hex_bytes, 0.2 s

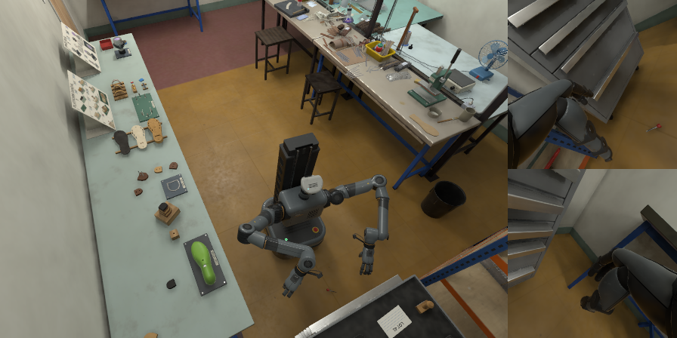R 199 1549 329, -7 100 -6, -67 -9 -73, 42, tips 16 18 124, 26 76 125, 6 76 125, -13 40 67. L 683 1754 522, -2 98 -17, 12 17 98, 96, tips 17 13 122, 29 -106 123, 6 -99 125, -18 -102 122. Base. Camera 2168, 0 81 59, 100 0 0

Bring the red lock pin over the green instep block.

80080080080080080090B8008008008008008008008008008008008008008008008008008003FE80080080080080D8008009AF645828A4A62F800800800
